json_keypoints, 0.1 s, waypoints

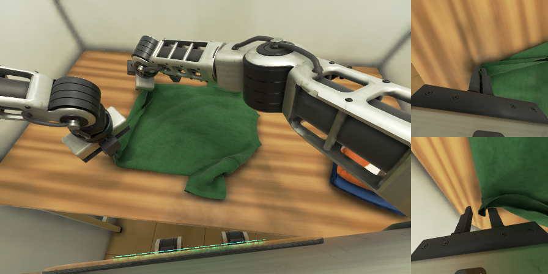R 624 152 833, 56 34 -76, -82 9 -57, 34. L 359 207 834, 16 18 -97, 70 -72 -2, 3. Base. Head -6 57. Camera 109 -7 1249, 54 -5 -84, -10 -99 0
{"right": {"points": [556.6, 110.9, 923.9, 645.8, 149.4, 848.5, 601.6, 154.3, 818.0]}, "left": {"points": [340.6, 184.5, 950.4, 367.2, 198.5, 833.7, 351.4, 214.6, 834.2]}, "base": [0.0, 0.0, 0.000], "head": [-0.101, 1.001]}

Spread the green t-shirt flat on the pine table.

{"right": {"points": [554.0, 110.9, 934.9, 643.6, 148.9, 859.7, 599.6, 153.2, 828.8]}, "left": {"points": [339.9, 185.5, 950.6, 366.5, 199.3, 834.0, 352.7, 213.8, 834.3]}, "base": [0.0, -0.1, 0.000], "head": [-0.119, 0.987]}
